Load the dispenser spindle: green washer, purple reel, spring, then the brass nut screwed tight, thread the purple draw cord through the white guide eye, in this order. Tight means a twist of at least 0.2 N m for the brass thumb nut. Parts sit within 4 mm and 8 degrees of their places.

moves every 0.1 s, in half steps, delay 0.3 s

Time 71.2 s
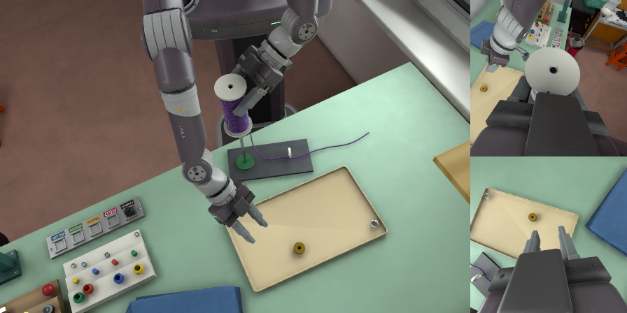C560 R485743334549577459436500423040e451644399 L475699396430558459449500586060e523602449

L501506502
hold
hold
hold
L501504502
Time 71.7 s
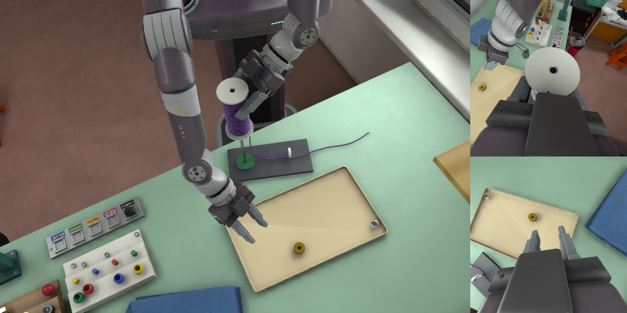C560 R485743334549577459436500423040e451644399 L476702396430558459449500586060e523604446

L501514502
L501532502
L501550502
L501572502
L501584502
L503590503
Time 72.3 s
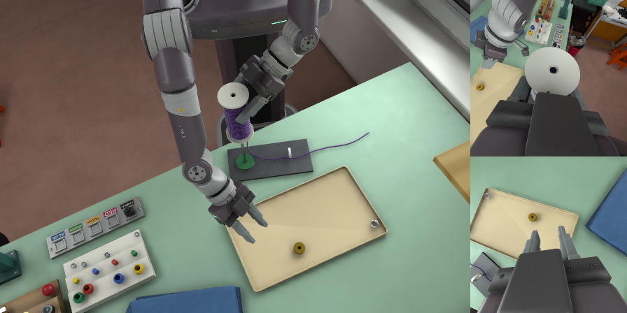C560 R485743334549577459436500423040e451644399 L475708396430558459449500586060e522607444

L503590503
L503590501
L501586502
L501568502
L501550504
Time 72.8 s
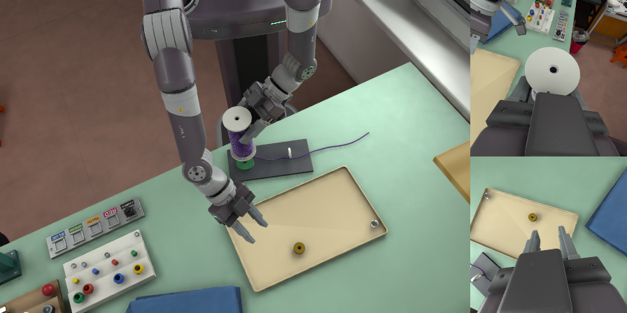C560 R485743334549577459436500423040e451644399 L475734396429557459450500586060e519632430

L501528504
L501514504
hold
hold
L501502502
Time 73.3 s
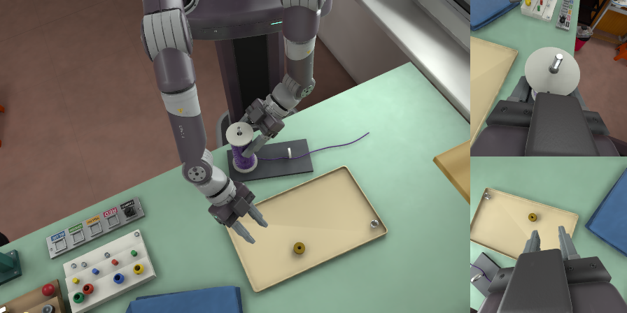C560 R485743334549577459436500423040e451644399 L475746396429557459449500586060e517643426

hold
L501502502501500497510
L501502502501500497508
hold
hold
L501498502500500500522
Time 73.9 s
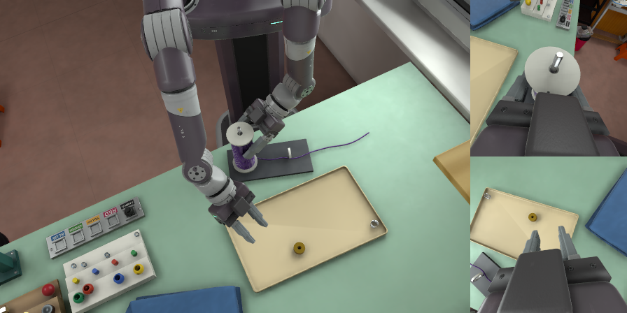C560 R485743334549577459436500423040e451644399 L476746396430558459449500586068e517644426

hold
hold
hold
L501498504
L509496508
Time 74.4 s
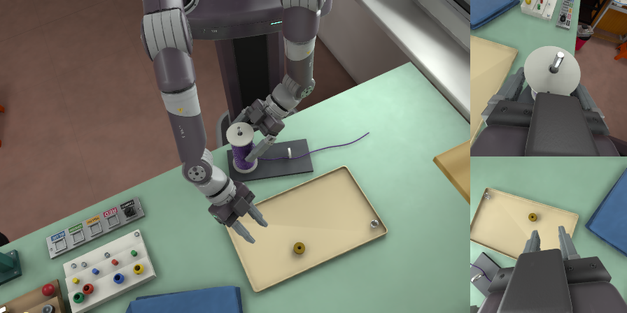C560 R485743334549577459436500423040e451644399 L476746396430558459449500586090e517644426

L519492513
L532488521
L545486527
L553484526
L557486519
L564496502501502497500
